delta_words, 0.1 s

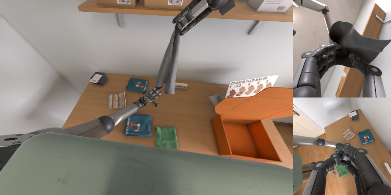R 116 150 391, -68 73 9, 38 25 89, 0, tips 0 -2 142, 23 -5 144, 0 10 151, -23 -5 144. L 79 507 390, 54 -84 -1, 46 28 84, 32, tips 0 26 145, 23 -24 147, 0 -24 147, -23 -24 147. Base. Head 7 57. Camera 1633, 0 84 54, 100 0 0

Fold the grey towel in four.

R right 0t500505498m500484493r500501500 L right 2 up 2 away 1 tipnear 1 cw 2 close 1t500500500i500500500m500500500r500500500 B500500500 E500500
